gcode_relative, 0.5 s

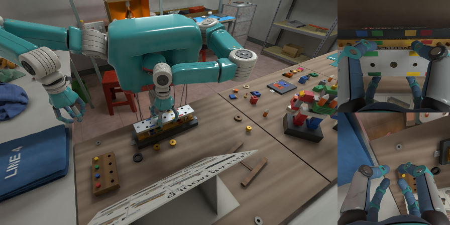R 309 -377 184, 0 0 -100, 78 63 0, 24, tips 0 -18 123, 19 0 123, 0 19 123, -19 0 123. L 320 -41 86, -1 -1 -100, -81 59 0, 77, tips 0 46 123, 45 0 123, 0 -44 123, -44 0 123. Base. Camera 803 -151 576, -71 19 -68, 29 96 -3

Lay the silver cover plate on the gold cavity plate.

T1 G91 G1 X0.0 Y0.0 Z0.0 A0.0 B0.0 C0.0 S24.5
T2 G91 G1 X-0.6 Y0.1 Z-20.4 A0.0 B0.0 C0.0 S62.0
T2 M100 (index) -0.1 0.0 -1.0
T2 M100 (middle) 0.0 0.0 -1.0
T2 M100 (ring) -1.1 0.0 -1.0
